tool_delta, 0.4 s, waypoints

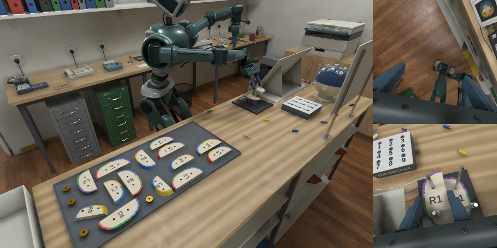R 416 526 1185, 40 76 -51, -79 0 -62, 47. L 322 358 1534, 0 100 0, -12 0 -99, 110. Base. Camera 642, -1 56 83, 100 2 0

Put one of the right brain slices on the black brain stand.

R476501528500499500490 L500500500 B500500500
